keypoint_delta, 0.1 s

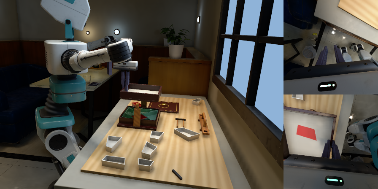R -84 329 1235, -1 100 0, -99 -1 17, 8. L -245 336 1757, 0 100 0, 40 0 -92, 28. Base. Camera 519, 1 27 96, 100 -4 0

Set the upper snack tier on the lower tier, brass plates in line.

R496508507494500502509500500 L500500500 B500500500
